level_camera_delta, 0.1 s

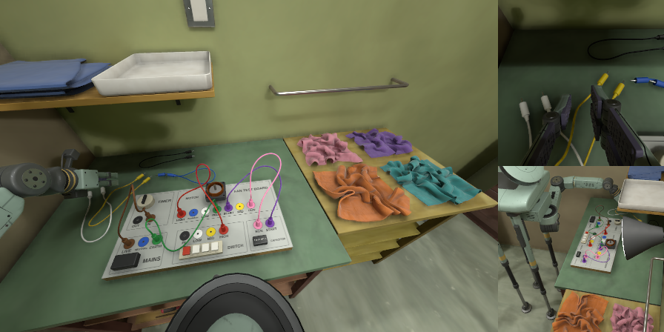R -486 425 381, -11 73 68, 99 0 16, 26. Base. Camera 512, 0 69 73, 100 0 0

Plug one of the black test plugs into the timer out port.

R511512530502469501500 B500500500
